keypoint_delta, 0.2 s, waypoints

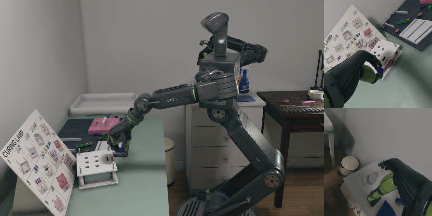R 285 402 2179, -2 100 2, -49 -2 87, 96, tips 15 -12 123, 21 106 124, 4 106 125, -13 107 122, -28 104 102. L -173 534 1125, 0 100 0, 99 0 -17, 14, tips 15 -33 124, 24 -63 125, 6 -62 125, -10 -43 56, -22 -42 51. Base. Camera 661, -1 31 95, 100 2 0

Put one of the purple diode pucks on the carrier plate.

R500500500500500500500500500t500500500i500500500r500500500 L503515482486499501513499497t501489497i499505499m501504498r500500500l501501501 B500500500
